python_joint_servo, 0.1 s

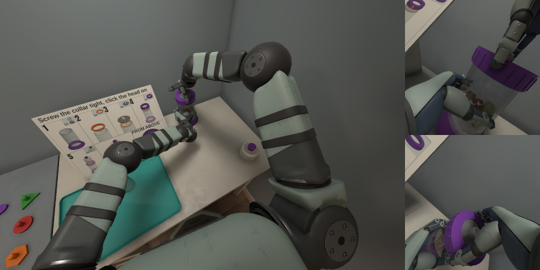R joints 126 6 29 70 28 -16 -17, 676 -128 176, 0 2 -100, 100 5 0, 81, tips 13 -12 102, 19 96 101, 3 95 104, -11 93 100. L joints 85 -14 58 56 23 60 44, 672 -130 88, 74 -62 -25, -64 -77 1, 81, tips 12 9 103, 17 -86 105, 4 -85 105, -10 -85 103. Torso joints 668. Base. Head -20 54. Camera 124 -26 612, 55 -20 -81, -34 -94 0
right.servo_j([2.192, 0.109, 0.512, 1.220, 0.487, -0.286, -0.300])
right.gripper.move(0.081)
right.move_thumb(0.013, -0.012, 0.102)
right.move_index(0.019, 0.096, 0.101)
right.move_middle(0.003, 0.095, 0.104)
right.move_ring(-0.011, 0.093, 0.100)
left.servo_j([1.476, -0.237, 1.009, 0.975, 0.407, 1.050, 0.776])
left.gripper.move(0.081)
left.move_thumb(0.012, 0.009, 0.103)
left.move_index(0.017, -0.086, 0.105)
left.move_middle(0.004, -0.085, 0.105)
left.move_ring(-0.010, -0.085, 0.103)
torso.move(0.668)
base.move(0.000, 0.000, 0.000)
head.move(-0.350, 0.943)

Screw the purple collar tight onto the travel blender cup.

right.servo_j([2.186, 0.103, 0.511, 1.215, 0.495, -0.295, -0.297])
right.gripper.move(0.080)
right.move_thumb(0.013, 0.013, 0.105)
right.move_index(0.017, 0.071, 0.109)
right.move_middle(0.003, 0.079, 0.107)
right.move_ring(-0.011, 0.091, 0.101)
left.servo_j([1.475, -0.238, 1.013, 0.969, 0.410, 1.047, 0.774])
left.gripper.move(0.067)
left.move_thumb(0.015, -0.047, 0.099)
left.move_index(0.017, -0.055, 0.107)
left.move_middle(0.004, -0.065, 0.104)
left.move_ring(-0.010, -0.079, 0.104)
